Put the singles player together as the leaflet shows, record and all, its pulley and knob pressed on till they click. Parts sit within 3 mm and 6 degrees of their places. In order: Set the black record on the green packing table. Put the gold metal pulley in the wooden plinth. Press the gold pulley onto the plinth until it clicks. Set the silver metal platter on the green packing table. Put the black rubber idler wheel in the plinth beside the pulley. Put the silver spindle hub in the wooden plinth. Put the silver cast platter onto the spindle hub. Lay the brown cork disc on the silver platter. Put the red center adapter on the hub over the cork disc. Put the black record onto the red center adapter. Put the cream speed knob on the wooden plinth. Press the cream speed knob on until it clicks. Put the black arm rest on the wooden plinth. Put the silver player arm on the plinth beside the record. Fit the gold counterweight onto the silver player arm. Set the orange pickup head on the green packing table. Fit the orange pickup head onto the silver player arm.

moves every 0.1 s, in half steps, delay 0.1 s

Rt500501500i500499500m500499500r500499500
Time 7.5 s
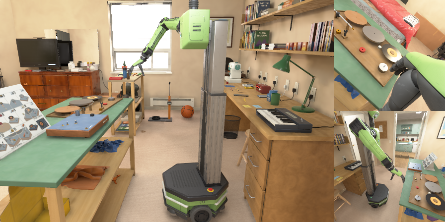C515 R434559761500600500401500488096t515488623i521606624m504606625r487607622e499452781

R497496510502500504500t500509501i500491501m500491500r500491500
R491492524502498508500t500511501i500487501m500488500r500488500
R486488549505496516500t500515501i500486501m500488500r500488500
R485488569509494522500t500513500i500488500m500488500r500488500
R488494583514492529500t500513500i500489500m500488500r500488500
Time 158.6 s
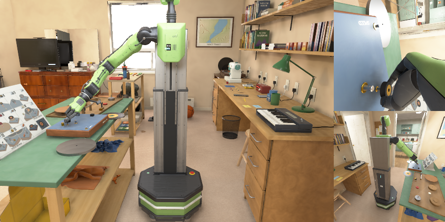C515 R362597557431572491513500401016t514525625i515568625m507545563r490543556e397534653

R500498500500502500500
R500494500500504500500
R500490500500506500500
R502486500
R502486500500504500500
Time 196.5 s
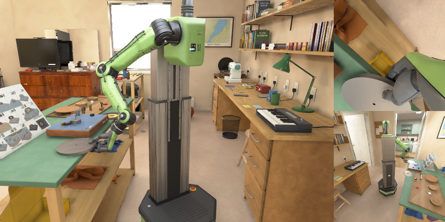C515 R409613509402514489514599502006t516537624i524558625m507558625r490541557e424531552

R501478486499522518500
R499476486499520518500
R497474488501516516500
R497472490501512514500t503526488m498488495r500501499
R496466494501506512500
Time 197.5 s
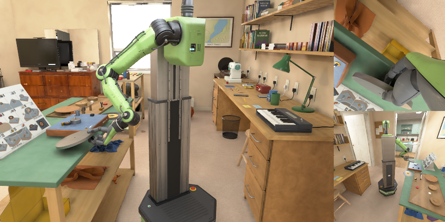C515 R409597506400494503494600500008t515535624i524558625m506559625r490543555e424532546

R506422500496478508500
R512422499498480508500
R516428503500480508500
R518436505500482506500
R516448505502484504500
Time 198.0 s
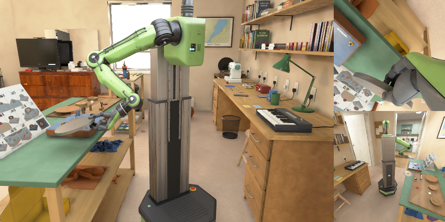C515 R413580506402491483491600497008t515535624i524558625m506559625r490543555e415515541

R512460503502490504500
R508474502500494504500
R502484500
hold
hold
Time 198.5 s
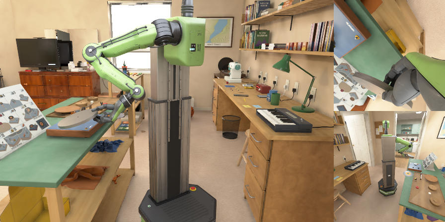C515 R416572507404491474492600497008t515535624i524558625m506559625r490543555e413508537

hold
R504496494500496500500
R511498485502492498500
R518498469504484494500
R524496453504478492500
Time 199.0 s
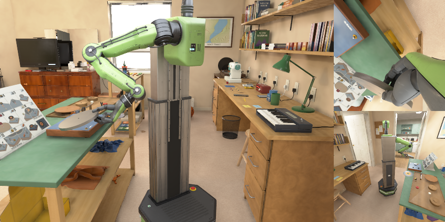C515 R418573505405494470494600499008t515535624i524558625m506559625r490543555e413508536

R533494442504470492500
R539494438503466490500
R545494440503466490500
R547492442504466492500
R551490445504464492500t505527489
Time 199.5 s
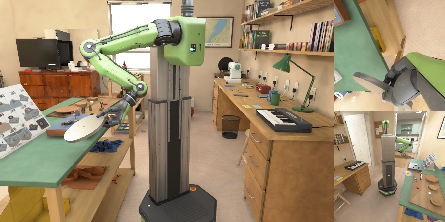C515 R428574489416506446505600503008t515535624i524558625m506559626r490543555e413504527

R554490451504464492500
R558490457506464492500
R560490459506464492500
R560490463506464492500
R562490467506464492500e534448414
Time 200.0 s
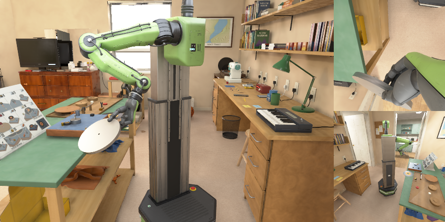C515 R444574477439518423513598513008t516536625i524558625m506559626r490543555e416498515

R555492475506470494500e527460435
R531494486502484498500e513482471
R510492495e502496496
Re502496498
hold
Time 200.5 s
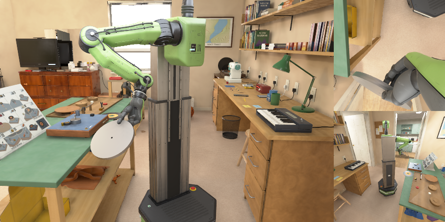C515 R453574473454524415514597520008t516536625i524558625m506560626r490543555e420492505

R504492494
hold
hold
R502492498496500500500
Re505492490
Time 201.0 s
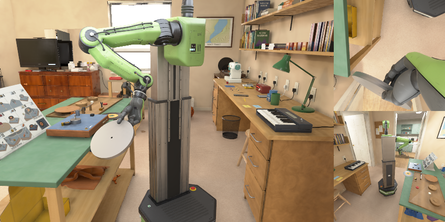C515 R453574473454524415514597520008t516536625i524558625m506560626r490543555e419492506

Re502496494
Re500498500
R495494490494502504500e488516531
R487498481492504508500e475544567
R476502467491508510500e478560577
